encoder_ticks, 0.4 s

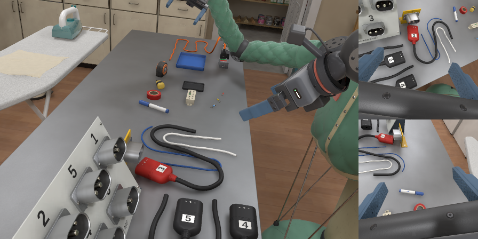R joints 55 56 -16 118 -82 80 -33, 695 -304 370, 45 70 -55, 88 -26 39, 110. L joints 37 72 7 126 -73 87 9, 564 407 375, 49 -55 -68, -67 -74 11, 110. Torso joints 539. Camera 768 970 652, -7 -86 -50, -100 3 9
2678,2689,1863,3386,1118,2958,1668,110,2468,2872,2126,3486,1217,3036,2149,110,539

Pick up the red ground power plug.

2777,2663,1729,3456,913,3028,1888,94,2528,2877,2041,3435,1318,3090,2187,107,539
